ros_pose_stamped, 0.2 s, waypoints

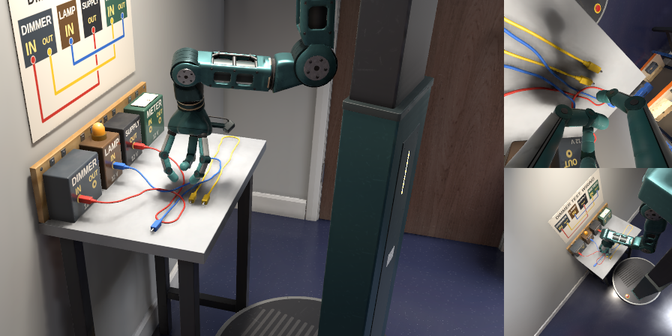R 264 161 57, -15 40 -91, -31 85 42, 30, tips 0 23 124, 21 12 152, -20 12 153. Base. Camera -400 1049 672, 43 -77 -47, -87 -50 3
pose: {position: {x: 0.2640, y: 0.1610, z: 0.0572}, orientation: {x: 0.168, y: -0.962, z: -0.214, w: 0.038}}
gripper: {position: 0.0300}
thumb: {thumb_x: 0.0000, thumb_y: 0.0225, thumb_z: 0.1239}
index: {index_x: 0.0207, index_y: 0.0120, index_z: 0.1521}
middle: {middle_x: -0.0203, middle_y: 0.0117, middle_z: 0.1525}
base: {forward: 0.0000, left: 0.0000, turn_left: 0.000}

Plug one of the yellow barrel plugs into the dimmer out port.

pose: {position: {x: 0.2538, y: 0.1465, z: 0.0487}, orientation: {x: 0.168, y: -0.962, z: -0.213, w: 0.037}}
gripper: {position: 0.0298}
index: {index_x: 0.0199, index_y: 0.0117, index_z: 0.1514}
middle: {middle_x: -0.0202, middle_y: 0.0116, middle_z: 0.1519}
